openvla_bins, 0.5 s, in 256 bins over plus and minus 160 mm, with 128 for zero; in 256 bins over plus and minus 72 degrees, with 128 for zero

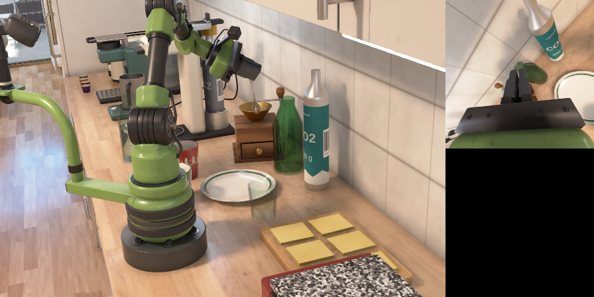R 77 -190 1467, 90 38 20, -17 75 -64, 3. Camera 653, -7 -93 -37

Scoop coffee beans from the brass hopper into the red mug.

134 110 154 126 113 123 1
